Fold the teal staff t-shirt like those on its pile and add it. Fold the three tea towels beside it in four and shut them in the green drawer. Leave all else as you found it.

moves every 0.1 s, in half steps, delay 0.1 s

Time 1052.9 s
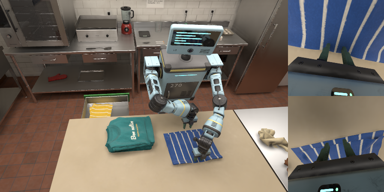C542 R593786474500600500599500517043e526700456 L604796410500600500599500517037e638713473

L500506500500500500497
hold
L500508503500500500494
hold
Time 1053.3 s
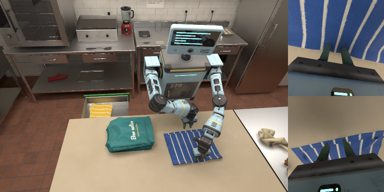C542 R593786474500600500599500517043e526700456 L604796410500600500599500517035e638713473

hold
hold
L501508501503500500496
hold
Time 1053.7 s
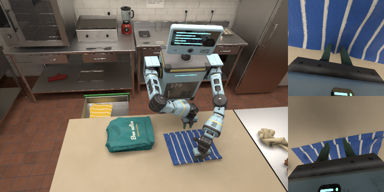C542 R593786474500600500599500517043e526700456 L604796410500600499599500517026e639712473

L500508500500500500495
hold
L501508501500500500495
hold
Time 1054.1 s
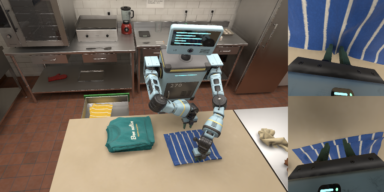C542 R593786474500600500599500517043e526700456 L604796410499600500599501517017e638713473

L501508501501500499495
hold
L500506503500502500494
L501508501500502500494
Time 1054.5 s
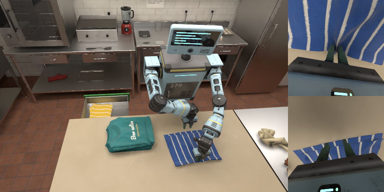C542 R593786474500600500599500517043e526700456 L604796410500600500599500517006e638713473

hold
L501508501500500500495
hold
hold
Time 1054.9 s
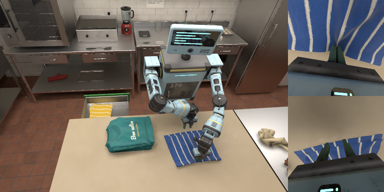C542 R593786474500600500599500517043e526700456 L604796410499600500599501516003e638713473

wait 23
R494522483
R491538469
R492528476
R497510492
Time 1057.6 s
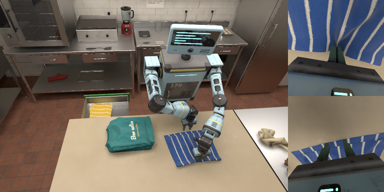C542 R592790471500600500599500517043e525702457 L604796410499600500599501516003e638713473

hold
hold
hold
R501504499500502500500
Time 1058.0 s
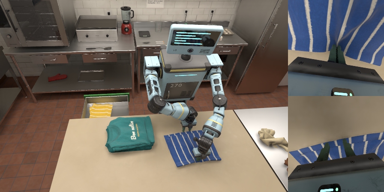C542 R592792470500600500599500517043e525703457 L604796410499600500599501516003e638713473

R501510499
R500512500
R500512500
R501510499
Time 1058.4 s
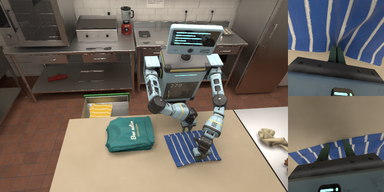C542 R592794470500600500599500516043e525705457 L604796410499600500599501516003e638713473

R501510499
R500512500
R500512500
R500500500 L500500500
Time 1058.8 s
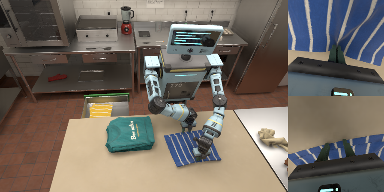C542 R592795470500600500599500516043e525706457 L604796410499600500599501516003e638713473

hold
hold
hold
L500502500
hold
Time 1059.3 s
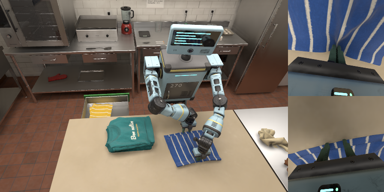C542 R592795470500600500599500516043e525706457 L604796410500600500599500516003e638712473

hold
hold
R500502500
R500506500
R500508500
R500508500
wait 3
R500506500
R500506500500500500494
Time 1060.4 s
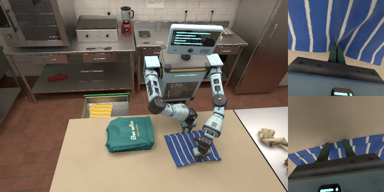C542 R592795470500600500599500516043e525706457 L604796410500600500599500516003e638713473

hold
hold
hold
R500506500500500500497
hold
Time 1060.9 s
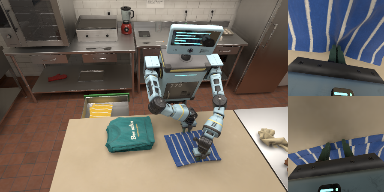C542 R592795470500600500599500516037e526706457 L604796410500600500599500516003e638713473

hold
hold
R500506500500500500494
hold
hold
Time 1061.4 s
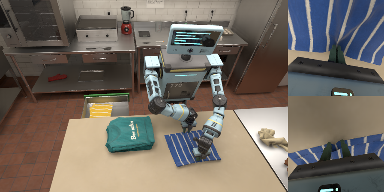C542 R592795470500600500599500516029e526706457 L604796410500600500599500516003e638713473

hold
R499508501500500500496
hold
R499506501
hold
R499506501501500499496
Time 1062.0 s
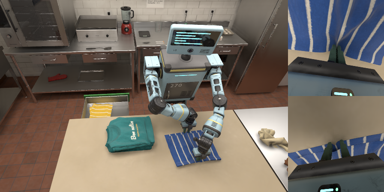C542 R592795470500600499599500516026e526706457 L604796410500600500599500516003e638713473

hold
hold
hold
R500508500501500501495
